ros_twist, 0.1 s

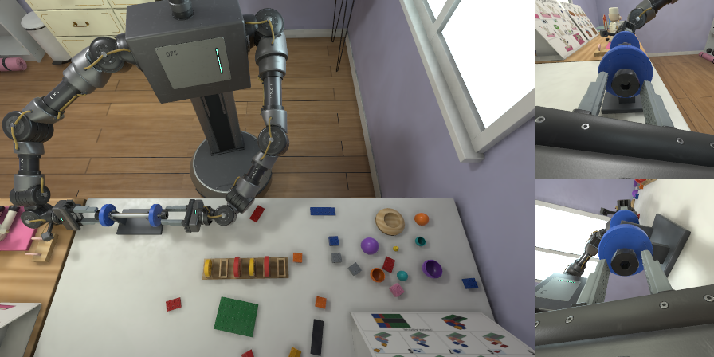R 480 -462 825, 22 98 0, 42 -10 -90, 44. L 536 -214 824, -22 -98 0, -94 21 -28, 45. Base. Camera 899 93 1692, -44 7 -90, 21 98 -2

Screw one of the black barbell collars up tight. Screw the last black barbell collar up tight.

right_twist: {linear: {x: 0.004, y: 0.008, z: 0.000}, angular: {x: -0.44, y: -2.05, z: 0.09}}
right_gripper: {position: 0.044}
left_twist: {linear: {x: 0.000, y: -0.005, z: 0.004}, angular: {x: 0.47, y: 1.99, z: 0.02}}
left_gripper: {position: 0.044}
cmd_vel: {linear: {x: 0.000, y: 0.000}, angular: {z: 0.00}}
